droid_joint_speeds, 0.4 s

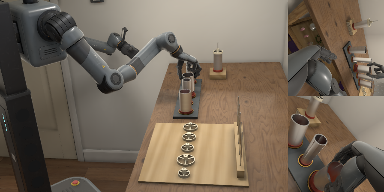R joints 21 23 -12 91 4 -78 39, 644 -313 122, -1 0 -100, 93 -38 -1, 51, tips 17 9 124, 26 76 125, 6 78 125, -14 42 56. L joints 42 34 -49 38 -43 67 -161, 632 95 137, -33 -94 3, -68 26 68, 96, tips 17 13 122, 29 -106 123, 6 -107 125, -18 -107 121. Torso joints 680. Base. Camera -513 -1656 821, 50 76 -41, 81 -58 -8

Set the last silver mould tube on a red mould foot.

[-0.01, -0.02, -0.02, -0.09, -0.02, 0.08, 0.01, 0.62, 0.000, 0.000, 0.000, 0.000, 0.000, 0.000, 0.000, 0.000, 0.000, 0.000, 0.000, 0.000, 0.00, 0.00, 0.00, 0.00, 0.00, 0.00, 0.00, 0.00, 0.000, 0.000, 0.000, 0.000, 0.000, 0.000, 0.000, 0.000, 0.000, 0.000, 0.000, 0.000, 0.000, 0.000, 0.000, 0.000]
